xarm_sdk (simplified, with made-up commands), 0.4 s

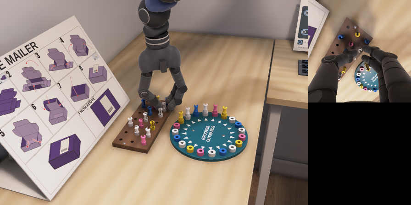R 755 -194 47, -3 -6 -100, -83 -55 6, 12, tips 0 -18 176, 15 17 178, -15 16 178. Base. Camera 477 541 538, 33 -78 -53, -93 -36 -5
arm.set_servo_cartesian([755.0, -193.7, 47.1, 176.4, -1.9, -56.6])
arm.set_gripper_position(66)
arm.move_thumb(0.0, -17.6, 176.4)
arm.move_index(15.2, 17.1, 177.9)
arm.move_middle(-15.2, 16.4, 178.1)
base.move(0.0, 0.0, 0.0)

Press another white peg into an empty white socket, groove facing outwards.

arm.set_servo_cartesian([755.0, -194.7, 38.3, 176.4, -1.9, -56.7])
arm.set_gripper_position(3)
arm.move_thumb(0.0, -9.7, 176.5)
arm.move_index(15.2, 9.4, 178.0)
arm.move_middle(-15.2, 8.7, 178.1)
base.move(-0.2, 0.0, 0.0)
